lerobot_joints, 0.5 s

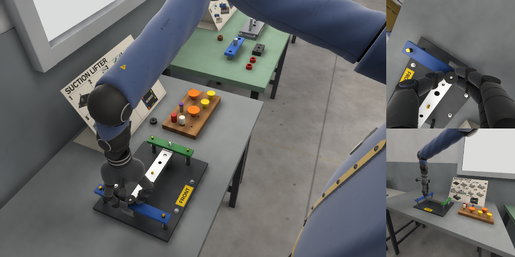R joints 102 0 -109 103 -68 7 149, 608 211 104, -1 2 -100, 73 68 0, 24, tips 0 -25 176, 15 19 177, -15 24 178. Torso joints 755. Base. Camera 180 466 856, 43 -56 -71, -79 -61 0
{"j1.pos": 101.5, "j2.pos": -0.2, "j3.pos": -109.0, "j4.pos": 102.5, "j5.pos": -68.1, "j6.pos": 7.5, "j7.pos": 149.2, "grip.pos": 16, "thumb_x.pos": 0.0, "thumb_y.pos": -25.2, "thumb_z.pos": 176.1, "index_x.pos": 15.2, "index_y.pos": 18.8, "index_z.pos": 177.4, "middle_x.pos": -15.2, "middle_y.pos": 24.3, "middle_z.pos": 177.6, "t1.pos": 754.6, "forward.pos": 0.0, "left.pos": 0.0, "turn_left.pos": 0.0}

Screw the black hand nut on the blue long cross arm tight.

{"j1.pos": 101.5, "j2.pos": -0.1, "j3.pos": -109.1, "j4.pos": 102.6, "j5.pos": -68.1, "j6.pos": 7.4, "j7.pos": 149.4, "grip.pos": 26, "thumb_x.pos": 0.0, "thumb_y.pos": -29.4, "thumb_z.pos": 176.1, "index_x.pos": 15.2, "index_y.pos": 28.9, "index_z.pos": 178.0, "middle_x.pos": -15.2, "middle_y.pos": 33.6, "middle_z.pos": 178.4, "t1.pos": 754.5, "forward.pos": 0.1, "left.pos": 0.0, "turn_left.pos": 0.0}
